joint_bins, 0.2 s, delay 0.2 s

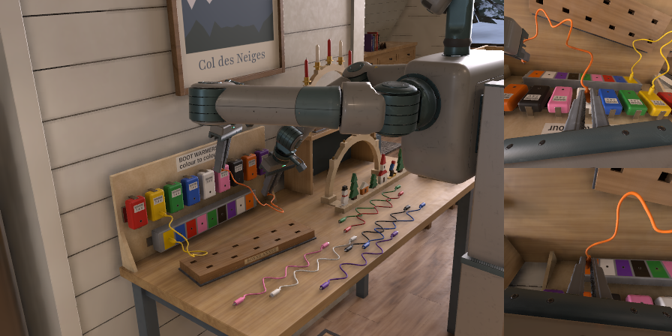R joints 88 1 -117 86 -124 67 -76, 681 68 109, 50 -4 -86, 7 100 0, 11. L joints 94 42 -99 97 -103 79 -104, 693 264 248, 25 9 -96, -32 95 0, 11. Torso joints 798. Base. Camera -570 1235 784, 71 -63 -32, -67 -74 -5

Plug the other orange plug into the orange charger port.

123 127 126 116 126 117 119 1 125 130 127 135 124 124 123 1 128 128 128 128
